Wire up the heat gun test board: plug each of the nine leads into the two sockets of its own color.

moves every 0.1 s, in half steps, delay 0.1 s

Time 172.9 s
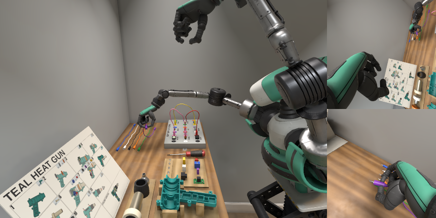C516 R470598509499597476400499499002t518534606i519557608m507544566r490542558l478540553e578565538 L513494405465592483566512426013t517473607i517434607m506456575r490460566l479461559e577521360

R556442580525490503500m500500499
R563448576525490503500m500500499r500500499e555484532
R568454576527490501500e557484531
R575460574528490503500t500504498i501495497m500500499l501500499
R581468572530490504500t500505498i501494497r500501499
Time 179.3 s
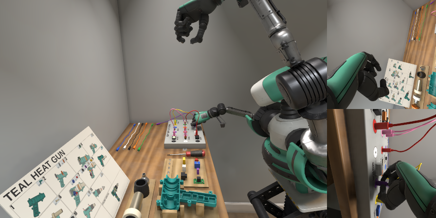C516 R546622567464566566409493458000t514538605i518559609m507545563r490543556l478541551e665610537 L514494405465592483566512426013t517473607i517434607m506456575r490460566l479461559e577521360

R500504500t504497500i500501497m499501507r500496506l501498507
R501500499t503490503i499507499m499499509r500498505l501499505
R504494496t503489504i499509499m500498506r500499504
R504482493t501491502i499507500m500499505r500500504l500500502
R506458489t500498499i499502500r500500504e494498506
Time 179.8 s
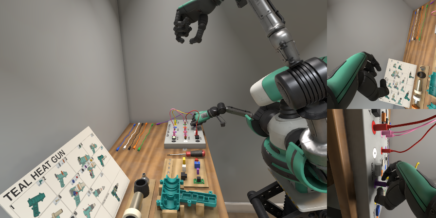C516 R546621566465567566409494458012t518528608i518566607m506543573r490541562l478540557e665610537 L514494405465592483566512426013t517473607i517434607m506456575r490460566l479461559e577520360

R506434486r500500503e487494513
R506410486i500499500l501500501e478488523
R504402490i500499500e472482528
R504432496l500499501
R500472500
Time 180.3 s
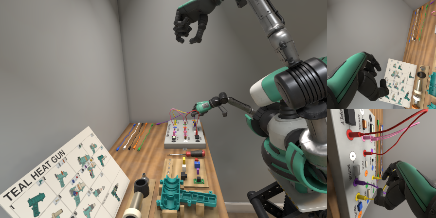C516 R548601563465567566409494458013t517527606i517567608m506543574r490540566l479539559e660607542 L514494405465592483566512426013t517473607i517434607m506456575r490460566l479461559e577520360

hold
hold
hold
hold
R492480506493514496500
R483460511484528493500
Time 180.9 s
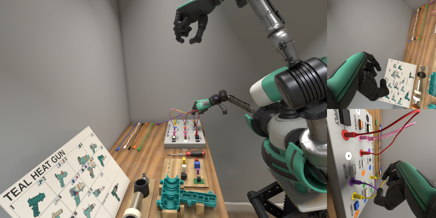C516 R547599564468568566408494462012t517528606i517566608m506543574r490540566l478539560e658606544 L514494405465592483566512426013t517473607i517434607m506456575r490460566l479461559e577521360

R475452514482536493500
R470458516480536494500
R468460519480534494500
R466464520479534496500
R462468521480536497500
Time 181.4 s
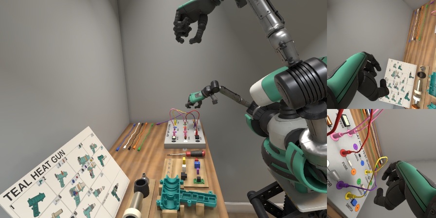C516 R541589568491581558400495492012t517528606i517566608m506543574r490540566l478539560e641591554 L514494405465592483566512426013t517473607i517434607m506456575r490460566l479461559e577521360

R461472523480536500500
R459474524480534500500
R458478526479534502500
R456482527480534503500
R455486529482534504500
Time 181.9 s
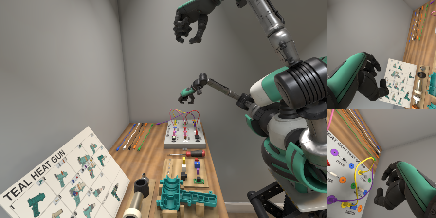C516 R530584574507590542403496525012t517528606i517566608m506543574r490540566l478539560e625580557 L514494405465592483566512426013t517473607i517434607m506456575r490460566l479461559e577521360

R455490529482536507500
R454492527480536509500
R455496529482534510500
R454498530483534509500e456468488
R454502530485534510500
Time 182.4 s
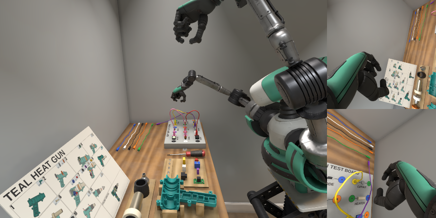C516 R519583580511597523416497554012t517528606i517566608m506543574r490540566l478539560e612571555 L513494405465592483566512426013t517473607i517434607m506456575r490460566l479461559e577521360

R452502529485536513500
R452510529485536513500
R454512530486534514500
R455516529487534516500
R456520527487536518500
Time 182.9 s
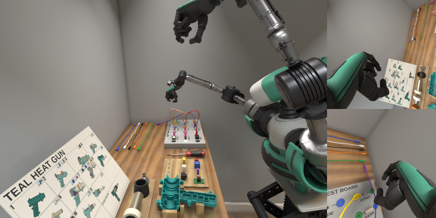C516 R506585587505600506437498578012t517528606i517566608m506543574r490540566l478539560e599566551 L513494405465592483566512426013t517473607i517434607m506456575r490460566l479461559e577521360

R456524527487536518500
R456526527489534517500
R458530526492534517500
R459534524493536518500
R462540524494536520500
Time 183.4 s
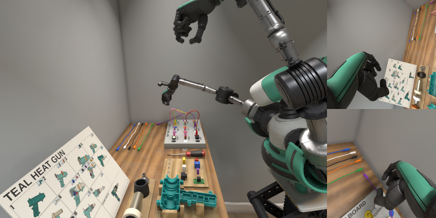C516 R494593593489599497464499593012t517528606i517566608m506543574r490540566l478539560e588567546 L513494405465592483566512426013t517473607i517434607m506456575r490460566l479461559e577521360

R463542523494536520500
R466548520496536521500
R468552519496536521500
R472558517499534521500
R473562516499534521500e474522486
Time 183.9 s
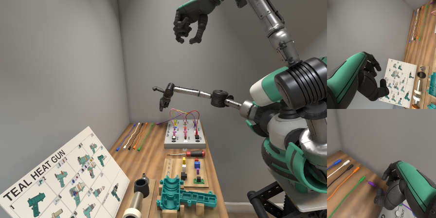C516 R485606598470595499495500600012t517528606i517566608m506543574r490540566l478539560e580572541 L513494405465592483566512426013t517473607i517434607m506456575r490460566l479461559e577521360

R477570514500536520500e477524483
R482568510502534518500e476526485
R490546507501522513500
R496516501
hold
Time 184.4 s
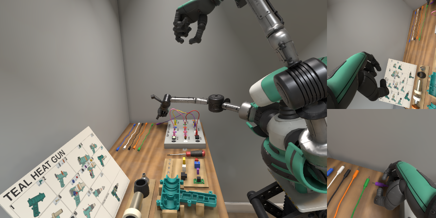C516 R480619601459591507517500599012t517528606i517566608m506543574r490540566l478539560e576577539 L513494405465592483566512426013t517473607i517434607m506456575r490460566l479461559e577521360

hold
hold
hold
R504526516501498501500
R509550528501496501500
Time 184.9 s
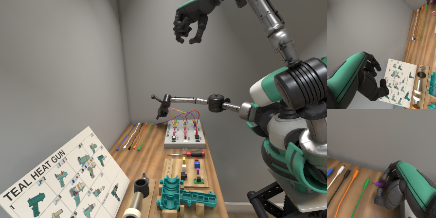C516 R480620602458591507516500599012t517528606i517566608m506543574r490540566l478539560e576577539 L513494405465592483566512426013t517473607i517434607m506456575r490460566l479461559e577521360

R512564534501494501500
R504558527
R503548517
R500534503
R501518499
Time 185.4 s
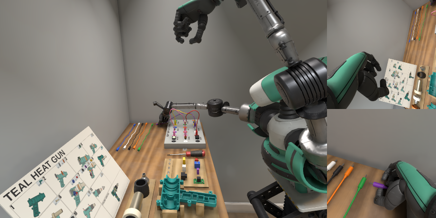C516 R482634607458590506513500599012t517528606i517566608m506543574r490540566l478539560e574584538 L513494405465592483566512426013t517473607i517434607m506456575r490460566l479461559e577521360

R501508499499500501500l501500500
R501504501499500501500
hold
hold
Rt500503500i500497500
Rt500505500i501495500
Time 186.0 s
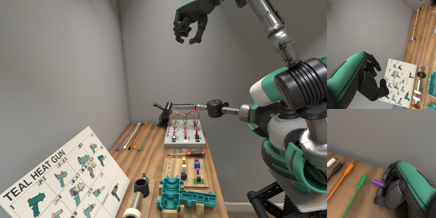C516 R482635607458591505512500599012t517528606i517566608m506543574r490540566l479539560e574585537 L513494405465592483566512426013t517473607i517434607m506456575r490460566l479461559e577521360

hold
Ri501495500
Ri500495500
Rt500501500i500495500
Rt500502500i500495500
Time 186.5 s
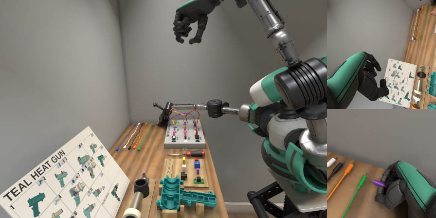C516 R482635607459591505512500599003t517533606i518558608m506543574r490540566l479539560e574585537 L513494405465592483566512426013t517473607i517434607m506456575r490460566l479461559e577521360

Rt500503500i500499500
Rt500500499i500499500
Rt501503498i501496498m500500499r500500499l500500499
Rt501505497i502493496m500500497r500500497l500500497
Rt501507497i502492496
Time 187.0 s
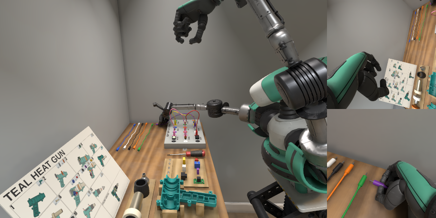C516 R482634607458591505512500599001t518534606i519557608m506543573r490540565l479539558e574585537 L513494405465592483566512426013t517473607i517434607m506456575r490460566l479461559e577521360

R503502503i501492496m500500497r500500497l501500497
R503494503m500500497r500500497
R501486501t500508497m500500497r500500497l500501498
R501474501m500500497r500500497l500500498
R500464500t500507497i501493496m500500497r500500497l500500498
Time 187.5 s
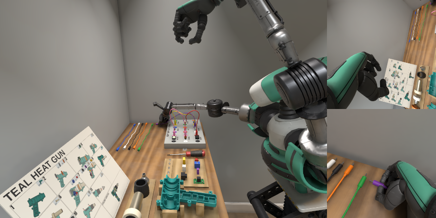C516 R482632607458591506513500599001t518534607i519556608m506543568r490540560l479540554e575584538 L513494405465592483566512426013t517473607i517434607m506456575r490460566l479461559e577521360

R501456499t500505498i501495498m500500497l500501498
R501452499t501504498i501496498r500501498
R501466501m500501499
R500486500r499502500
Rt500504498
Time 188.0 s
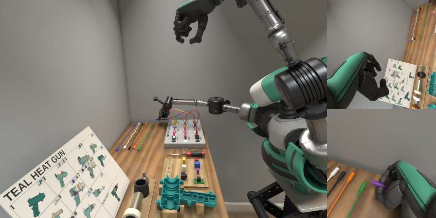C516 R482624607457590506513500599002t518534607i519556609m506544565r490541558l479540552e575580539 L514494405465592483566512426013t517473607i517434607m506456575r490460566l479461559e577521360

hold
R504492499500498500500
R523458491499488493500
R544422484498478484500e560458542
R554400477498472479500m500500501l500500501e562452536
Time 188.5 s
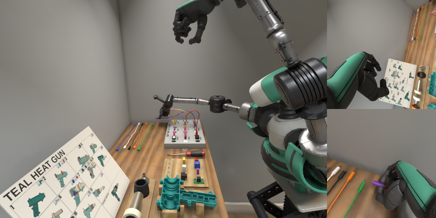C516 R486616606462592502506500600002t517534607i519556609m506544565r490542558l479540553e582576544 L513494405465592483566512426013t517473607i517434607m506456575r490460566l479461559e577521360

R554400471498468476500t501505498i501495497m501500500e554458525
R548408466498466476500t501506497i501494496m500500499r500500499l500501499
R541418464501466476500i501493496m500501498r500501498
R535426462501466476500t501507497
R531432460504466476500t500508496i501492496m500500498l500500499
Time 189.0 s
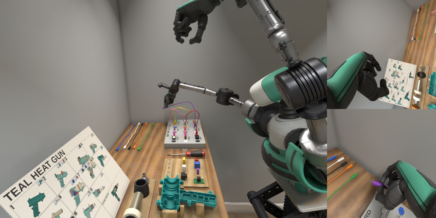C516 R498594597482598495478501598002t518534607i519556608m507545564r490543557l478541552e592568548 L513494405465592483566512426013t517473607i517434607m506456575r490460566l479461559e577521360

R528440457504466476500m500500499r500500499
R524448456507466476500t501508496
R520456457508466477500t501507496
R515464456510466479500t501505498i501495497
R514470455510466479500t500504498i501496497m500500501l501500501
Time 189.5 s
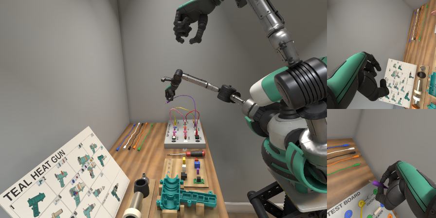C516 R505582588501600499453501588002t518534607i518556609m507545563r490543556l478541551e594564548 L513494405465592483566512426013t517473607i517434607m506456575r490460566l479461559e577521360

R512476456511466480500m500500502r500500501e506486500
R510482456513468482500m500499502r500499502e508486500
R508490455514468480500l500500501
R505496452515466482500
R504500453515466482500i501495498m500500501
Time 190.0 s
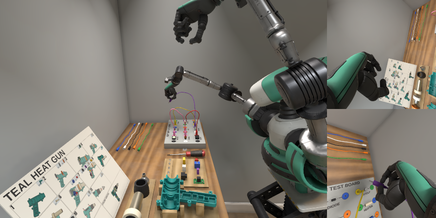C516 R508577576518597516427503569002t517534607i519556608m507544565r490542558l478541552e596562548 L513494405465592483566512426013t517473607i517434607m506456575r490460566l479461559e577521360

R504508456515468484500
R504514456517468486500
R501522456518468487500l501499501
R500526458518468487500
R500532458520466489500
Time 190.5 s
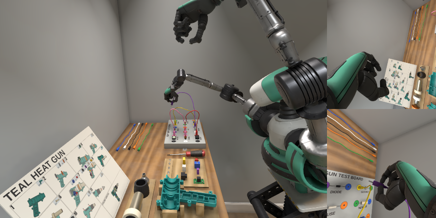C516 R509581565523590537411504546002t517534607i519556609m507544566r490542558l478540553e599564550 L514494405465592483566512426013t517473607i517434607m506456575r490460566l479461559e577521360

R500538460521466490500
R501546462520468491500
R501552465521468493500
R503558466521468493500
R501566467523466494500e524520510
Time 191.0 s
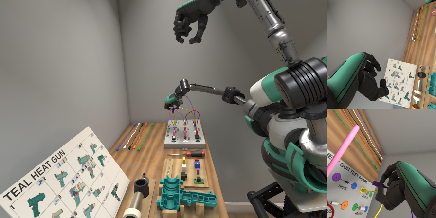C516 R509593556515579559402505519002t517534607i519556609m507544566r490542558l478540553e603569553 L513494405465592483566512426013t517473607i517434607m506456575r490460566l479461559e577521360

R503570472521468496500e524520510
R503570477518470498500
R504568482517474500500
R504562487514478500500
R504538493508488500500
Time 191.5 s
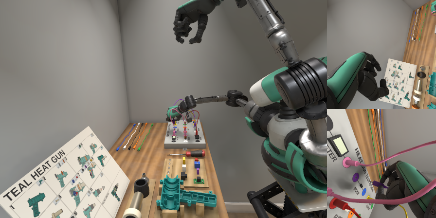C516 R509610551500568574400506494002t517534607i519556609m507544566r490542558l478540553e609575555 L514494405465592483566512426013t517473607i517434607m506456575r490460566l479461559e577521360

hold
hold
hold
hold
R499514499
R497528497
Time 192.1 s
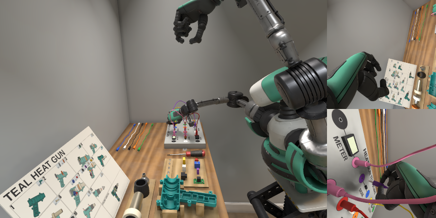C516 R509612551499567574400506493002t517534607i519556609m507544566r490542558l478540553e610576555 L513494405465592483566512426013t517473607i517434607m506456575r490460566l479461559e577521360

R497530497
R499518499
R501512499
R501508499
R501504496
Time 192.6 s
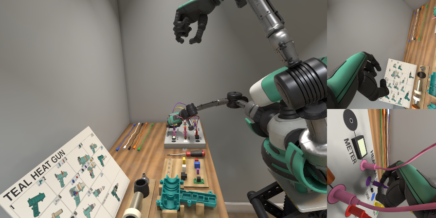C516 R508618550499567574400506493002t517534607i519556609m507544566r490542558l478540553e609577555 L514494405465592483566512426013t517473607i517434607m506456575r490460566l479461559e577521360

R503502491
R504500490
R504500490
hold
R500500497
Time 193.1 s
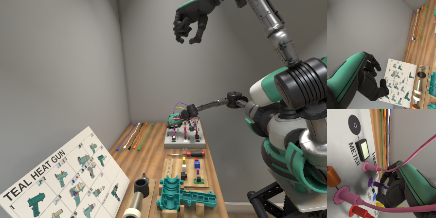C516 R509618548499567574400506493002t517534607i519556609m507544566r490542558l478540553e609577555 L513494405465592483566512426013t517473607i517434607m506456575r490460566l479461559e577521360

hold
Rt502504499
hold
hold
hold
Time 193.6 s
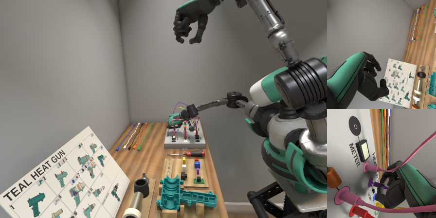C516 R509618548499567574400506493002t518533608i519555608m507544566r490542558l478540553e609577555 L513494405465592483566512426013t517473607i517434607m506456575r490460566l479461559e577521360

R501506499t500506497i500495497l500501500
R501510496m500500499r500501499l500501499
R501514496t501507496i501495496m500501498r500501498
R500514500t501508496i501494496l500501498
Rt501509495i501493496m500500498
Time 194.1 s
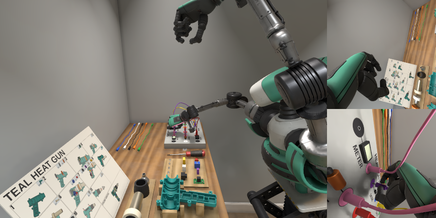C516 R509620548498567574400506493002t518533608i519555608m507545564r490543557l478541552e608577555 L514494405465592483566512426013t517473607i517434607m506456575r490460566l479461559e577521360

Rt501510495i501492496m500500499
R500502500t501511494i502491495
Rt501512493i502490495r500501499
hold
R501502501
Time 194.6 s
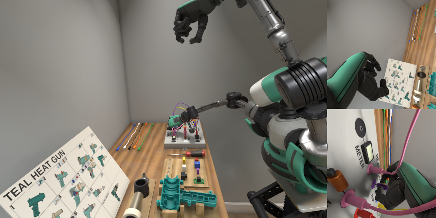C516 R509620548498567574400506493002t518533608i519555608m507545563r490543556l478542551e608577555 L514494405465592483566512426013t517473607i517434607m506456575r490460566l479461559e577521360

Rt502515491i502488493
Rt503524484i504481486m500500501r500499501l501499501
R501502499t504529478i505476480
R501506499t505530477m499500500
R501508499t505531475i505476481m500500499r500501499l500501499
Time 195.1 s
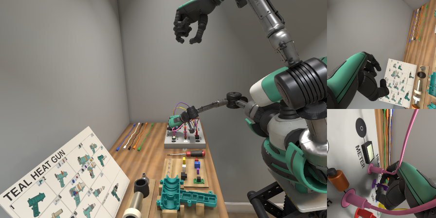C516 R509621548499567574400506493001t516533609i520553606m507545564r490542557l478541552e608577555 L514494405465592483566512426013t517473607i517434607m506456575r490460566l479461559e577521360

R501510499t505526479i505480485
R503512500t504523483
Rt504524482
Rt505526481i506479482
Rt505526480i505479482
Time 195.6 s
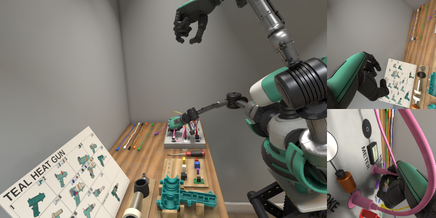C516 R510623547498567574400506493000t517541605i520549605m507545563r490543556l478542551e609578555 L514494405465592483566512426013t517473607i517434607m506456575r490460566l479461559e577521360

Rt505524483i505480484
Rt504519486i504484487m500500499
R500500500t504514490i503488491m500500498r499501498l500500499
R500498500t503511492i502492493m500500499r499500499
R500496497t502500497i501503498m500498503r500497503l501498503
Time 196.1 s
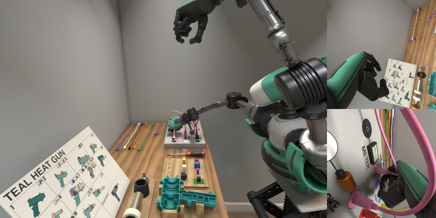C516 R510623547499567574400506493000t516542605i520549606m507545562r490544555l478542550e609578555 L514494405465592483566512426013t517473607i517434607m506456575r490460566l479461559e577521360

R500496497t501488501i499515502m500499507r501496508l501497508
R500496497t500484503i498518503m500499510r500499507l501498508
R500494500t500487503i498514503m500500509r500500504
R500494500t500495501i499505501r500500502
R500494500r500500502l500500501
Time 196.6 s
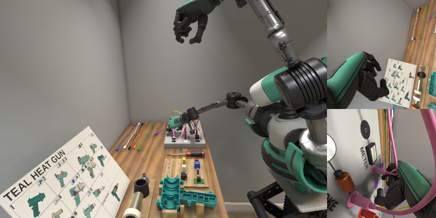C516 R510622547499567574400506493014t517527607i518568608m507543573r490541563l479539558e608578555 L513494405465592483566512426013t517473607i517434607m506456575r490460566l479461559e577521360

R500494500i499499500r500500502l500500501
R500494500t500501500r500500502
Ri500499500
R500496500i500499500
hold
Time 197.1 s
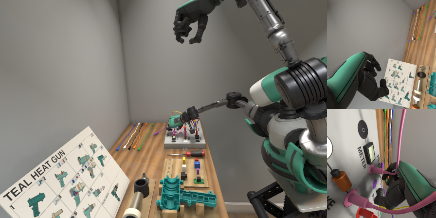C516 R510621547499567574400506493013t517527607i518567608m507543574r490540566l478539559e608578555 L513494405465592483566512426013t517473607i517434607m506456575r490460566l479461559e577521360

Rt500501500
Ri500499500
hold
R501492499i500500499
R501464499i500501500
R501432501
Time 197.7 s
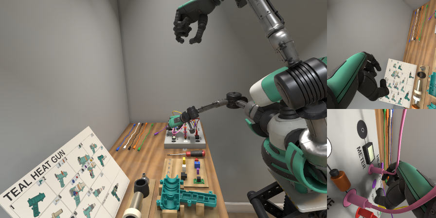C516 R510620547499567574400506493011t517529607i517566608m507543574r490540566l478539559e609577555 L513494405465592483566512426013t517473607i517434607m506456575r490460566l479461559e577521360

R501416501
R501414499
R500414497
R500422500
R500452500500500500500
